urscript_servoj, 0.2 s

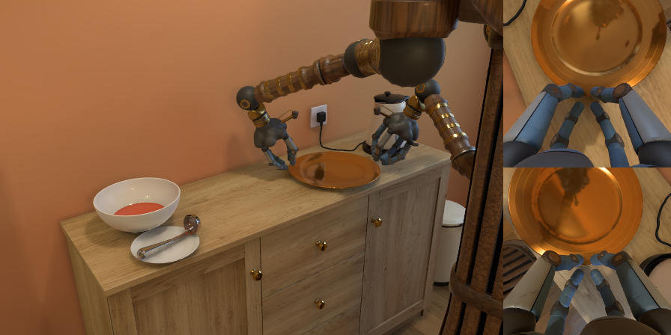R joints 14 -8 15 133 30 -109 76, 486 -336 854, 38 29 -88, 4 -96 -29, 26, tips 0 -23 179, 22 0 179, 0 23 179, -23 0 179. L joints -49 80 110 70 -70 -90 -16, 706 -75 852, -22 -42 -88, -95 -12 29, 25, tips 0 22 179, 22 0 179, 0 -23 179, -23 0 179. Torso joints 373. Camera -401 1090 1526, 68 -61 -40, -68 -73 -3
servoj([0.2480, -0.1429, 0.2606, 2.3171, 0.5175, -1.9076, 1.3244]) # right
rq_move(221) # right
set_thumb([0.000, -0.023, 0.179]) # right
set_index([0.022, 0.000, 0.179]) # right
set_middle([0.000, 0.023, 0.179]) # right
set_ring([-0.023, 0.000, 0.179]) # right
servoj([-0.8556, 1.3999, 1.9210, 1.2158, -1.2155, -1.5779, -0.2741]) # left
rq_move(222) # left
set_thumb([0.000, 0.022, 0.179]) # left
set_index([0.022, 0.000, 0.179]) # left
set_middle([0.000, -0.023, 0.179]) # left
set_ring([-0.023, 0.000, 0.179]) # left
set_torso([0.373])

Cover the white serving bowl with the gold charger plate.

servoj([0.2463, -0.1610, 0.2572, 2.2950, 0.5132, -1.8688, 1.3099]) # right
set_index([0.023, 0.000, 0.179]) # right
servoj([-0.8446, 1.3901, 1.9422, 1.1939, -1.2177, -1.5522, -0.2749]) # left
rq_move(221) # left
set_thumb([0.000, 0.023, 0.179]) # left
set_index([0.023, 0.000, 0.179]) # left
set_ring([-0.022, 0.000, 0.179]) # left
set_torso([0.374])
